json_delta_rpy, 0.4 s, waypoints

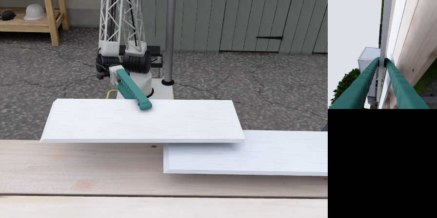R 871 74 931, 89 45 -1, -1 0 -100, 18. Camera 1906 114 1655, -82 3 -57, 1 100 3

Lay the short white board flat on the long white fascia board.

{"arm": {"position": {"x": 18.8, "y": 153.1, "z": 2.9}, "rotation": {"roll": -0.2, "pitch": -1.7, "yaw": -1.5}, "grip": 0.00}}
